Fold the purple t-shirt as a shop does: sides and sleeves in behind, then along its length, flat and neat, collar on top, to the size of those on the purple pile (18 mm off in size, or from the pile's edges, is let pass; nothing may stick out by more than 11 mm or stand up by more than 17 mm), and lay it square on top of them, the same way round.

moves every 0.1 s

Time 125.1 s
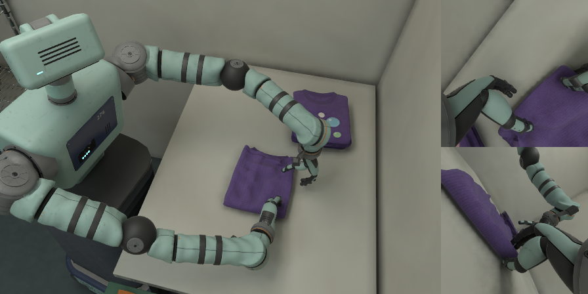C551 R542748387540579546523442578027t513521604i518560605m504562605e451709351 L558739413446583514420444521063t512499605i518423606m503423605e511683465

R497499502t501510498i500493499m500497499
R497498503t501512497i500492498m500496499
R497498503t500509498i500493499m500496500
R497499502t500506499m500497500
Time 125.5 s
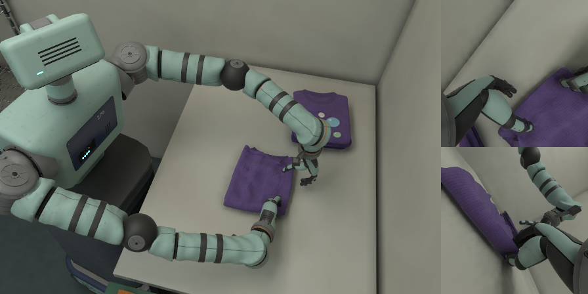C551 R542749389540579546523442578011t514532602i518553604m504558604e451709352 L558739413446583514420444521063t512499605i518423606m503423605e511683465

R497499502t500504499i500496499m500497499
R497498502t500505499i500495499m500497499
R497498502m500497500
R497499502
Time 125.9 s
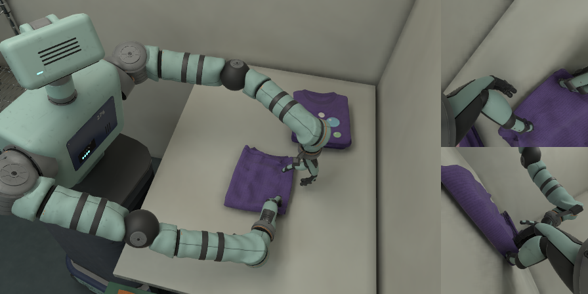C551 R543749389540579546523442578008t514533602i518552604m504556604e452707354 L558739412446583514420444521063t512499605i518423606m503423605e511683465

Rt500505499i499495499m500497500
Rt500506498
Ri500494498m500497499
Rt501507498m500497499
hold
hold
hold
Ri499493498
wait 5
